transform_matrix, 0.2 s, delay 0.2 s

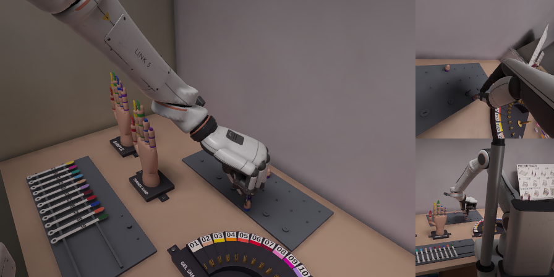R 671 205 76, 12 -10 -99, 79 -60 16, 0, tips 22 57 176, 24 74 178, 9 64 89, -14 61 79, -31 59 72. Base. Camera 372 -213 548, 34 77 -54, 92 -40 2
matrix: 0.603 0.788 0.123 0.671 0.797 -0.596 -0.096 0.205 -0.002 0.156 -0.988 0.076; gripper: 0.000; thumb: 0.022 0.057 0.176; index: 0.024 0.074 0.178; middle: 0.009 0.064 0.089; ring: -0.014 0.061 0.079; little: -0.031 0.059 0.072
base: 0.000 0.000 0.000

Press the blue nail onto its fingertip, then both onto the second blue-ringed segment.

matrix: 0.587 0.800 0.125 0.670 0.810 -0.578 -0.103 0.204 -0.010 0.162 -0.987 0.062; thumb: 0.024 0.071 0.171; index: 0.026 0.061 0.173; little: -0.030 0.059 0.073
